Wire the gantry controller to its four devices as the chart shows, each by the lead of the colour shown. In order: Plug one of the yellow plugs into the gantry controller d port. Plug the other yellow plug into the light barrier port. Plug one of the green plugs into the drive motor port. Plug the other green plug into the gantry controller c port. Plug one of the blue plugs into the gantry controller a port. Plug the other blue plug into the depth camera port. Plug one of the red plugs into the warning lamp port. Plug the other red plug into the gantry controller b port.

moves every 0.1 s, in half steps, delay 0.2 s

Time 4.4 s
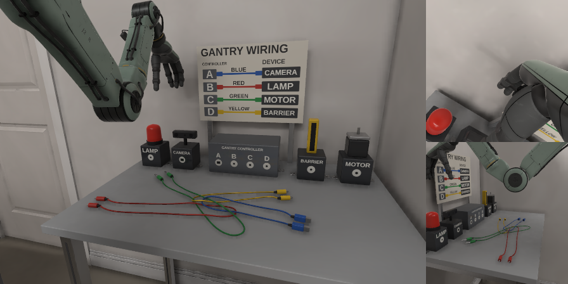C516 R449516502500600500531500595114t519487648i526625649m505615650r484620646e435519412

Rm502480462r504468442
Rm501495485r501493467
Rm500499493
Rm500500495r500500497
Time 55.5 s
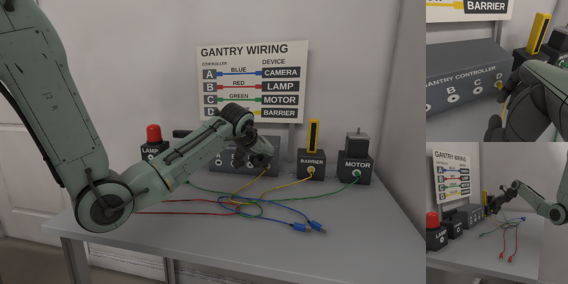C516 R519579446476587543587499550013t522533629i523579630m508553589r486549579e442557357

R401516516500470504500
R401518516502470502500
R401520516502470502500
R405524516500470502500
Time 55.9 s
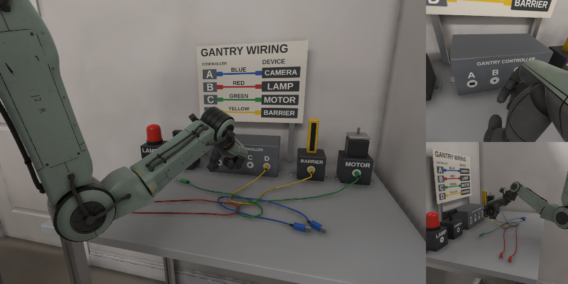C516 R497582450467587536573500568013t522533629i523579630m508553589r486549579e434559353

R415528515500472502500
R428528511500476502500
R448524508500482502500
R466520507502488502500
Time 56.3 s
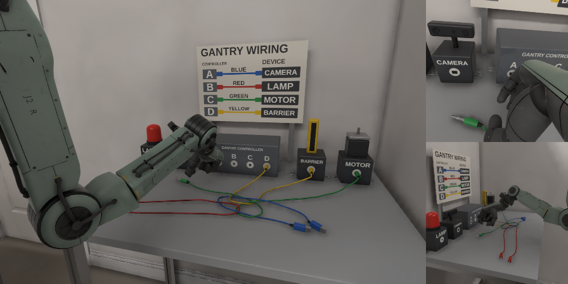C516 R477587453460587528557500582013t522533629i523579630m508553589r486549579e429559349

R482512503502494502500
hold
hold
hold
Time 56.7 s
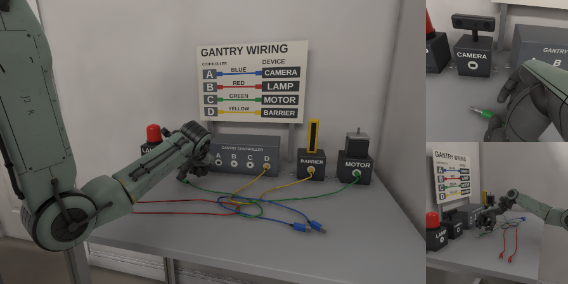C516 R470590454457587526551500586013t522533629i523579630m508553589r486549579e427559348

R492516506
R484532509
R488534508
R494526504
R498516502
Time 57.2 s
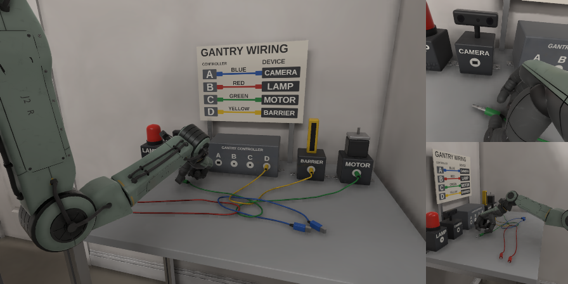C516 R468594455457586526551500586013t522533629i523579630m508553589r486549579e426559347

R500512502
hold
R500504500
Rt500501500i500498500
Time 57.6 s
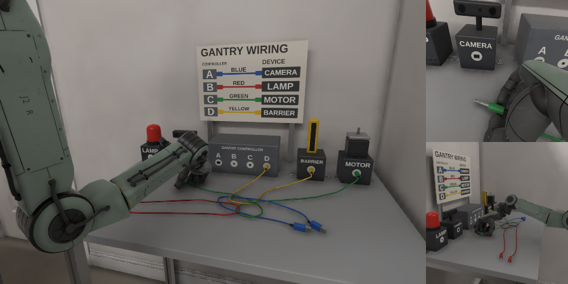C516 R468598455457586526551500586014t522533628i523579630m508553589r486549579e426559347

Rt500505500i500495500
hold
Ri501495500
Ri500495500
Ri500495500
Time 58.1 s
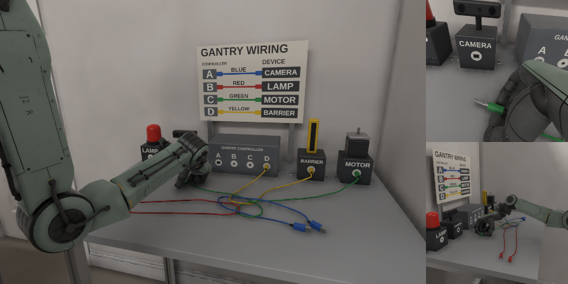C516 R468598455457586526551500586008t523537628i524576630m508553589r486549579e426559347

Rt499502500i500495500
Ri500495500
Rt499503500i500495500
Rt499501500i500499499
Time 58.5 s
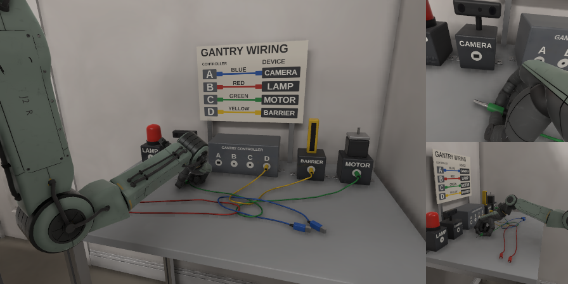C516 R468598455457586526551500586004t523539628i524570631m508553589r486549579e426559347

Rt500504498i501496497m500500497r500500498
Rt501508496i502493495m500500496r500500496
R500502500
R500494500t500509497i501492496m500500496r500500497
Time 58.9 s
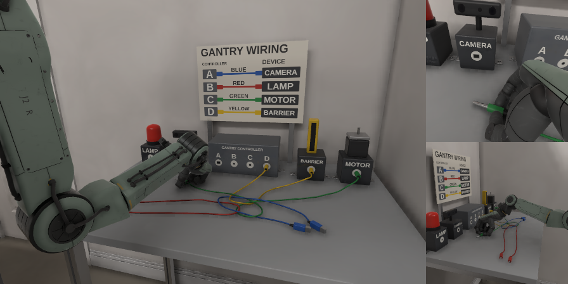C516 R468598455457586526551500586002t523539628i524568630m508553588r486549579e426559347

R500486500t500507498i500493497m500500496r500500497
R500480500t500504499i500496499m500500496r500500497
R500476500t501503499i500497499m500500496r500501497
R500470500t501503499m500500496r500501497
